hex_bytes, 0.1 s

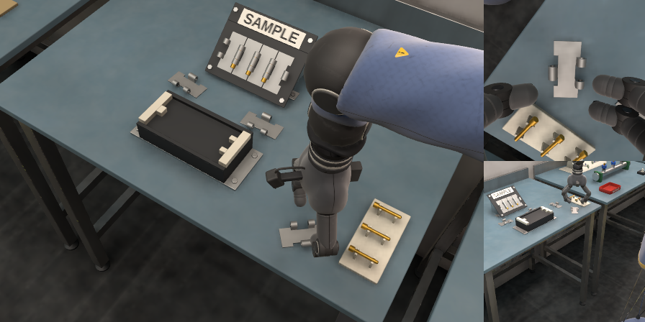R 126 719 406, 0 100 0, -9 0 100, 53, tips 0 -39 163, 15 37 163, -15 37 163. Camera 776, 1 81 59, 100 -1 0

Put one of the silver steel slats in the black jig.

81B8088618008017F2A5D800800800800800800800800800
